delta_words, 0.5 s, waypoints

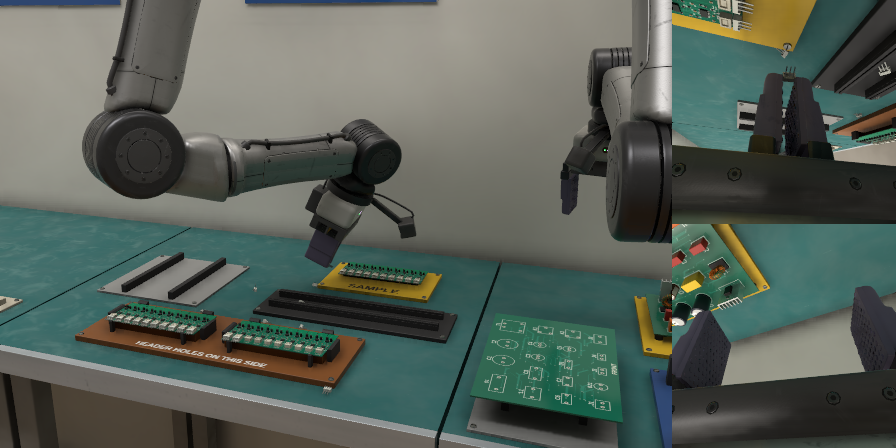R 366 233 869, 8 99 11, -83 0 56, 94. L -22 331 961, -39 91 11, -27 0 -96, 7. Base. Camera 1186, 0 28 96, 100 0 0

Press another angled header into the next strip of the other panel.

R left 1 near 1 tipaway 0 L left 42 up 2 near 110 tipnear 9 cw 50 tipright 10 close 2
